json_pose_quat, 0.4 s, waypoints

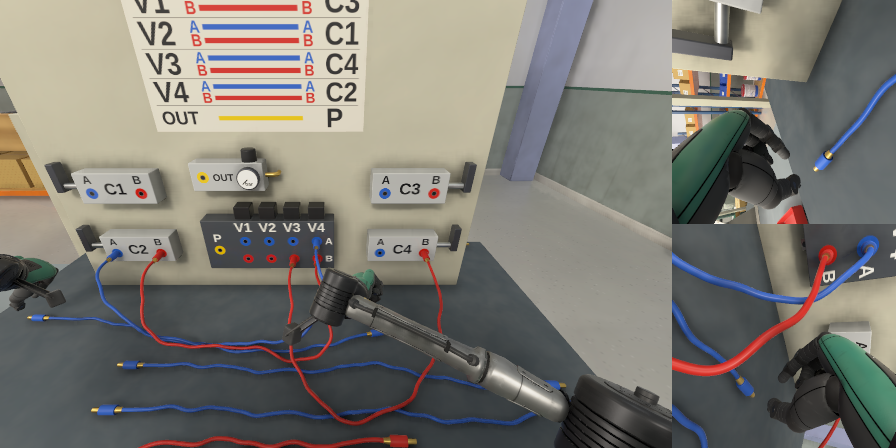R 572 -79 66, 14 -60 -79, 98 21 2, 11, tips 15 29 124, 15 65 126, 6 44 74, -10 40 66, -22 39 59. L 612 677 67, 1 61 -79, -100 -1 -2, 11, tips 15 -29 124, 15 -65 125, 7 -44 75, -10 -40 66, -21 -39 59. Base. Head 0 22. Camera 138 0 501, 89 0 -46, 0 -100 0
{"right": {"position": [0.572, -0.079, 0.066], "rotation": [0.259, 0.595, 0.734, -0.199], "gripper": 0.011, "thumb": [0.015, 0.029, 0.124], "index": [0.015, 0.065, 0.126], "middle": [0.006, 0.044, 0.074], "ring": [-0.010, 0.040, 0.066], "little": [-0.022, 0.039, 0.059]}, "left": {"position": [0.612, 0.677, 0.067], "rotation": [0.233, -0.674, 0.664, 0.223], "gripper": 0.011, "thumb": [0.015, -0.029, 0.124], "index": [0.015, -0.065, 0.125], "middle": [0.007, -0.044, 0.075], "ring": [-0.010, -0.040, 0.066], "little": [-0.021, -0.039, 0.059]}, "base": [0.000, 0.000, 0.000], "head": [0.002, 0.383]}

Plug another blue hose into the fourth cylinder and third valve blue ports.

{"right": {"position": [0.571, -0.082, 0.014], "rotation": [0.261, 0.588, 0.740, -0.197], "little": [-0.021, 0.039, 0.059]}, "left": {"position": [0.614, 0.677, 0.013], "rotation": [0.237, -0.660, 0.678, 0.218], "thumb": [0.015, -0.028, 0.125], "ring": [-0.010, -0.041, 0.066]}}
